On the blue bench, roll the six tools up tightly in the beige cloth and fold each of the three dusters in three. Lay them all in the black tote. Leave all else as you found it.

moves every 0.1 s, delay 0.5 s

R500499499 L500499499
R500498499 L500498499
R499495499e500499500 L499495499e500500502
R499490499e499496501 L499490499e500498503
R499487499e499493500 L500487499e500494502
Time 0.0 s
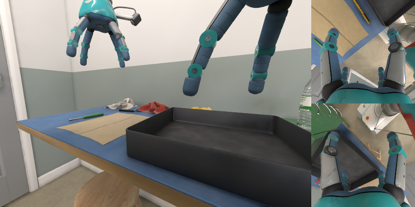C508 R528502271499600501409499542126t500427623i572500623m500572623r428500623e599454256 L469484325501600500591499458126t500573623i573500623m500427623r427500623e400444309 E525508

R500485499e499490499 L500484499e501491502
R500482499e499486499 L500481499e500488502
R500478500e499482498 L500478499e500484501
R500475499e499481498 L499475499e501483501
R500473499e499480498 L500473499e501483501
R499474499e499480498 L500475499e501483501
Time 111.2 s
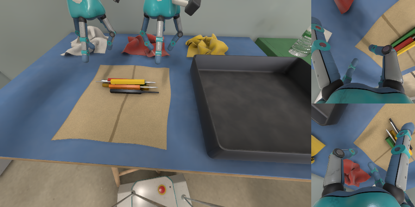C552 R503546337500600500400500507040t500474623i592500612m500526623r404500608e568476312 L455546340500600500600500493039t500526623i596500608m500474623r410500614e411479285 E491552

Ri504500497 Lr497500497
L500499499r498500498
R500500499500497500500 L500501499500503500500
R501503499500493500500i503500497 L500504498500507500500
R501507498500489500500i503500497 L500507497500510500500r498500498
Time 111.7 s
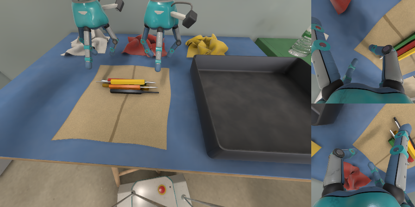C552 R503550337500600500400500507040t500474623i590500614m500526623r404500608e567478311 L455549340500600500600500493039t500527623i596500608m500473623r407500611e411480285 E491552

R501510498500487501500i503500497 L499509497500513500500r498500498
R502511498500485501500 L499510497500514500500r498500498
R502511498500485500500 L500510497500514500500
R501510499500488500500 L500509498500511500500
R501509499500491500500 L499509498500508500500
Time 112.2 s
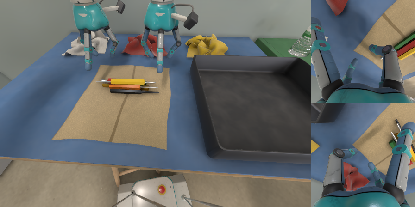C552 R503552337500600500400500494040t500474623i593500612m500526623r404500608e567479311 L455552339500600500598500482039t500527623i596500608m500473623r409500613e412481285 E491552

R501509499500495500500 L499509498
R500509499 L500509499501501500500
R500507499 L501507499
R500505499 L501504499500500500500
hold
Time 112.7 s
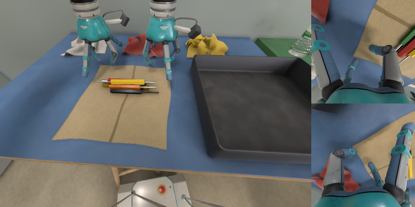C552 R504558337500600500404500473040t500474623i593500611m500526623r404500608e567482311 L455558339500600500593500462039t500527623i596500608m500473623r410500614e412484284 E491552

L500500499
hold
hold
R500499500
R500500500 Lt500501500
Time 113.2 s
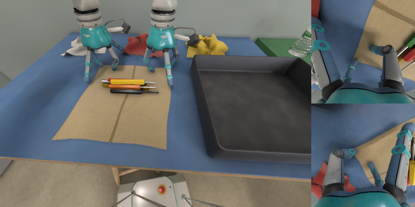C552 R504562336500600500404500472040t500474623i593500611m500526623r404500608e566485310 L455561339500600500592500461039t500526623i596500608m500473623r410500614e413486284 E491552

R500500499
Lm500500501
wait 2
R499499499t500505500m500495500 L501500499t500496500m500505500r494500495
R498499499 L502500498
R497499498t500505500m500495500 L503500498t500495500m500505500
R497499498t500505500m500495500 L503500498t500495500m500505500
R497499499t500505500m500495500 L503500498t500495500m500504500
R497499499t500505500m500495500 L503500498t500495500m500504500
